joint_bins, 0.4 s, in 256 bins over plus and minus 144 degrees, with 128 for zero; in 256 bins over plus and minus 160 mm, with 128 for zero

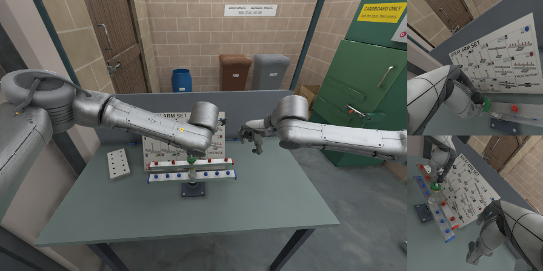R joints 62 71 -64 124 59 -58 47, 626 -211 243, 1 1 -100, 88 47 1, 29, tips 15 19 122, 17 81 123, 7 47 80, -11 43 71. L joints 96 33 -94 110 63 -93 132, 639 14 232, 1 1 -100, -84 -54 -1, 17, tips 15 -27 134, 16 -71 136, 7 -49 67, -11 -47 60. Torso joints 780. Base. Head -4 37. Camera 144 -7 673, 80 -5 -60, -6 -100 0

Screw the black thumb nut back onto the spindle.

128 128 128 128 128 128 128 72 128 128 128 128 128 128 128 128 128 128 128 128 127 128 128 128 127 128 128 4 128 127 128 128 128 128 128 128 128 128 128 128 128 128 128 128 128 128
